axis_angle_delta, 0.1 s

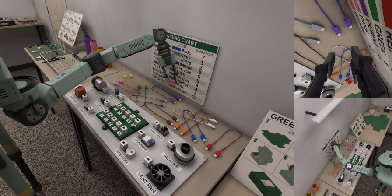R 878 -173 1001, 5 -43 -90, 81 -51 29, 31. Base. Camera 214 -679 1450, 57 60 -57, 74 -67 3

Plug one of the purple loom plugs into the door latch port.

position: 0.2 0.0 -1.5; rotation: -0.10 0.57 0.82 9.8
base: 0.0 0.0 0.0
